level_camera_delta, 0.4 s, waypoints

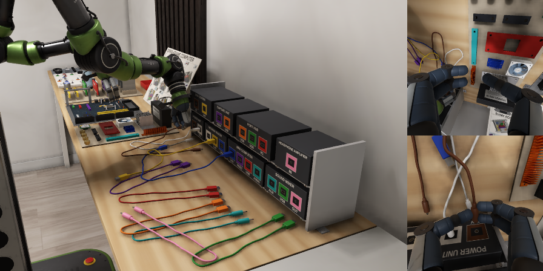R -79 475 1310, 5 99 13, -45 -9 89, 5, tips 0 -12 127, 12 11 130, -12 10 130. L -338 379 1356, 28 95 -13, -36 24 90, 23, tips 0 21 129, 12 -19 130, -12 -19 131. Base. Camera 1305, 0 36 93, 100 0 0

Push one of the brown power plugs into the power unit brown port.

R506501503501499499495t500510494i500491495m500493496 L500500499500500500501t500500500i500499500m500500500 B500500500
